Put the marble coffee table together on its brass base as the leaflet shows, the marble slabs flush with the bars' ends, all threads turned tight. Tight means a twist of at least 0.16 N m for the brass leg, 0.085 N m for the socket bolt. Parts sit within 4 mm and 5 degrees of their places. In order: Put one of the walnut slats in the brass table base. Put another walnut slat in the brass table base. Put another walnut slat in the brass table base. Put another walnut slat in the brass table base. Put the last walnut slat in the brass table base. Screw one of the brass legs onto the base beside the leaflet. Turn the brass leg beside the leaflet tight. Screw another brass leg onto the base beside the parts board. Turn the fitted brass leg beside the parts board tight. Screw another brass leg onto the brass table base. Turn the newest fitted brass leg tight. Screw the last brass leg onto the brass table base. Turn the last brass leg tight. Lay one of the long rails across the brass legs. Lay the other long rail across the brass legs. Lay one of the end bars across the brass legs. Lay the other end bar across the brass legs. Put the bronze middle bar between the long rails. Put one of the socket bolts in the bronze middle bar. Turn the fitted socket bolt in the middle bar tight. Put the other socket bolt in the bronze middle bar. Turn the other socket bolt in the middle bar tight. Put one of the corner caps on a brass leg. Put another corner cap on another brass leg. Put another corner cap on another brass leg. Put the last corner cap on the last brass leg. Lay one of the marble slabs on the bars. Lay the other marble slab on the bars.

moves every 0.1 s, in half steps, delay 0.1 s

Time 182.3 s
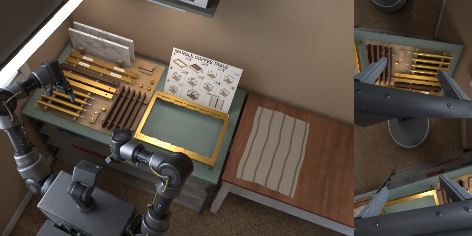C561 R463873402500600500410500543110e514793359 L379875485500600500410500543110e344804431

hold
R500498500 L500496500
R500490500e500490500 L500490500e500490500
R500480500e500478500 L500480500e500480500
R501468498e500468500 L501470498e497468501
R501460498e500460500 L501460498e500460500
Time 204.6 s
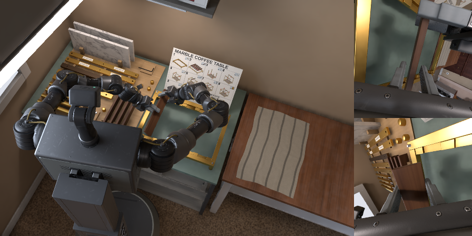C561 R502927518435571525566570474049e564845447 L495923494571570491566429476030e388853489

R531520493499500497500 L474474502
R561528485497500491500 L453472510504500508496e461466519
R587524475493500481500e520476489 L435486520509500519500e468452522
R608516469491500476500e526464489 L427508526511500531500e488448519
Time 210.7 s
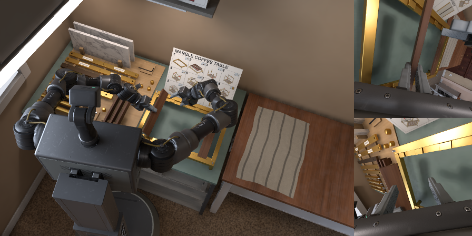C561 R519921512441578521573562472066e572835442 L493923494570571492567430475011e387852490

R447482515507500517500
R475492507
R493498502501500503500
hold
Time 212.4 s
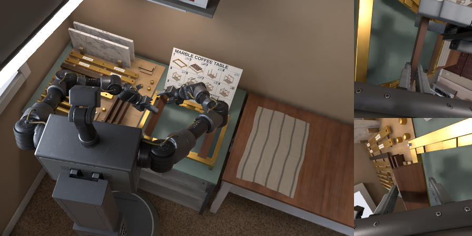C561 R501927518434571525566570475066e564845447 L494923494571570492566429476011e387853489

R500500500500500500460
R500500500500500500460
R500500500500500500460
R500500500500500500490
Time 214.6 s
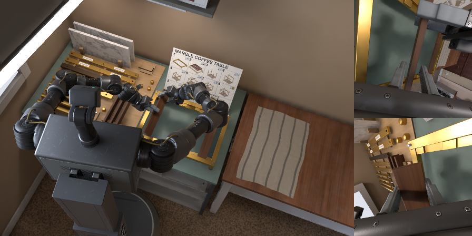C561 R502927518434571525566570475049e564846447 L494923494571570491566429476030e387853489

R552526489497500489500 L451472510502500507496e461464519
R577524480492500479500 L429486520504502520500
R596520475488500471500 L418510529504504533500
R605518472487500467500 L418528535506504542500
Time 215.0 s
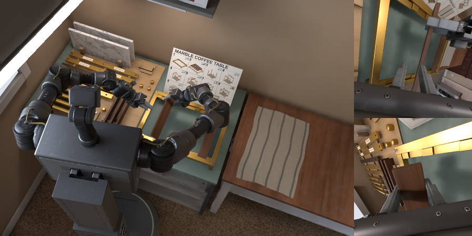C561 R516933514443580521575560472049e566843446 L481920498563578493574438473026e379845493

R606518470488500465500 L422538536507504546500
R606518470488500465500 L424540535507504546500
R608516470488500465500e505466506 L420540536507504546500
R605514472488500465500 L420538536507504546500
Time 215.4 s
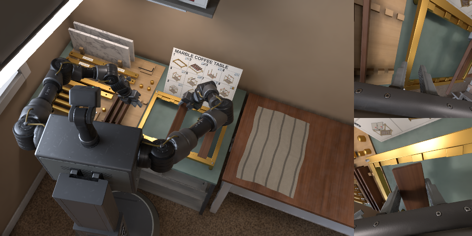C561 R538936509464592515587539469049e569837446 L465928505536593495588465469026e386837494

R603516471488500465500 L419538538507504546500
R601520471487502467500 L420538536507504546500
R582528477489502474500 L434540530505504537500
R551540484493500483500 L456544520504502526500
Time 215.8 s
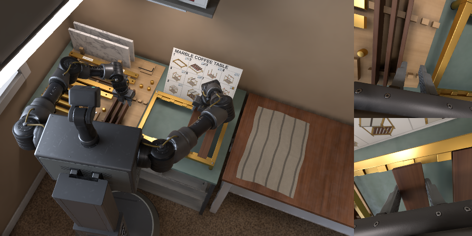C561 R558940503485599508593516466049e568835447 L450935512507600499594493465026e396835493

R517538493 L476538509503500516500
R503520499 L491520501
hold
L501500498
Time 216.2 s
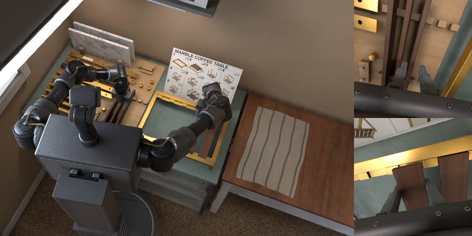C561 R560946502489599506593513466049e566838449 L447940514500600500594500465026e400838491

hold
R498500499 L500504500
R500506500 L500518500
R500512500500500500500 L500536500498502499500
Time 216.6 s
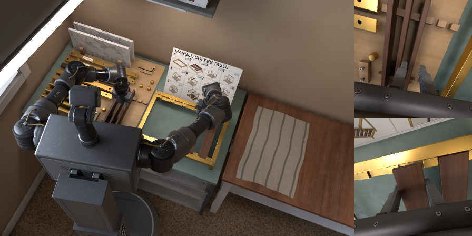C561 R560946502489599506593513466049e566838449 L447942513500600500594500465026e400839491

R501514498 L500554500
R499510497501502498500 L498564499
R497506495 L501556498
R497502495500500500500 L500538500502500501474
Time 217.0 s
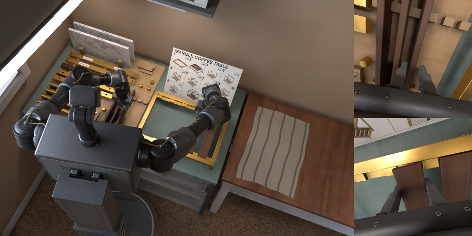C561 R560948502489599507593512465049e565840449 L447952513500600499594500465026e404846488

R499504496 L500518500
R499508497497500503500 L498508499500500500500
R499510497495500503500
R499510497496500501500
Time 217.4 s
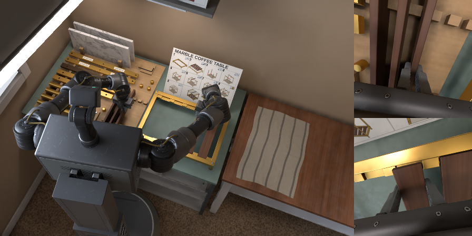C561 R560950502488599506593513466049e565841449 L447956513500600500594500465012e406850485

R503506497
R505504497498500499500
R505504497497500495500
R503506499495500488500
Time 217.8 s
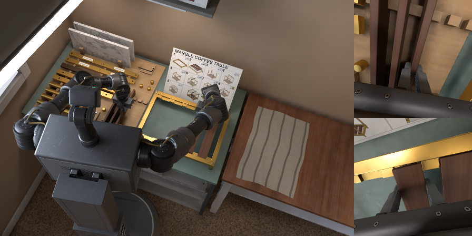C561 R560951502488599504593512465049e563842450 L447956513500600499594500465011e406850485

R503508499493500483500
R501510498493500483500
hold
hold
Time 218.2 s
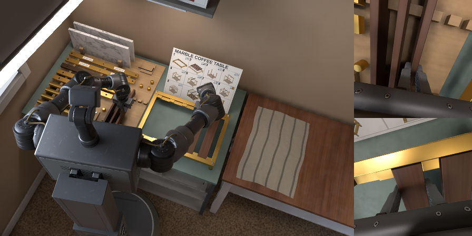C561 R561953502499600500594501465049e558843453 L447956513500600499594500465011e406850485

hold
R500500500500500500513 L501476498
R500496500 L503450499
R500476500 L509420499498500493500
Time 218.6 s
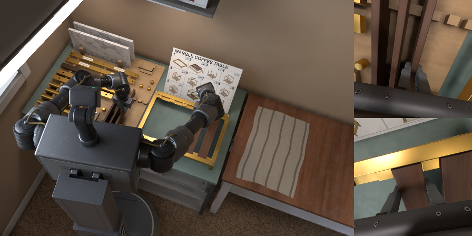C561 R561953502500600500594500465050e558843454 L447953513500600500594500465011e405849486

R496454501499500502509 L519410491495500488500
R477432507502500507500 L533426483492500479500e456452526
R452426512505500516500 L549452477488500471500
R425436521509500524500 L556470475485500466500
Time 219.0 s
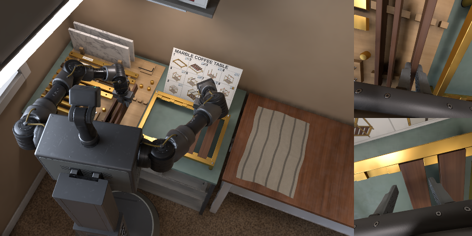C561 R556941503495600502594506465066e563834452 L453937511513599495593486465011e395837492

R406454525511500531500 L558474476486500464500
R396464531512500535500 L558474476487500462500
R394466530512500535500 L558474476486500464500
R394466530512500535500 L556474475486500464500
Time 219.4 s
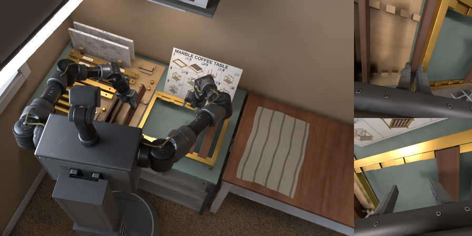C561 R536932509473596510590529467066e566833450 L465932506537592486586460468011e388840493

R393464528512500535500e504508495 L558470474486500464500
R395462528512500535500e501512496 L556472475486500464500
R397462529514500536500e499518497 L553472477488500465500
R394462530514502536500 L546476481489500469500
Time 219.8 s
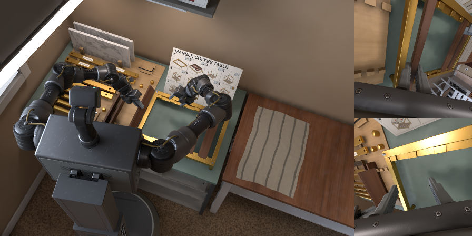C561 R518926514454587517582549470066e566834449 L475927501555580478575440472011e385845493

R401464528513502533500 L534480485491500476500
R416470522510500528500 L519488491
R436476518507500523500
R464486510504500514500
